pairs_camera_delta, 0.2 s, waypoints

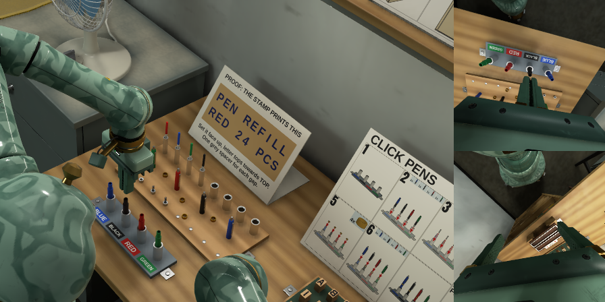R -16 323 1000, -10 73 68, -20 -68 70, 110. L -206 71 1402, -11 73 68, -66 -56 49, 4. Base. Camera 1159, 10 -73 -68

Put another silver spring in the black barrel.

R: position x=+0 y=+0 z=+0 | L: position x=-2 y=+4 z=+5 rotation rx=-0.1 ry=+0.2 rz=+0.3 grip=-4 | base forward=+0 left=+0 turn_left=+0.0
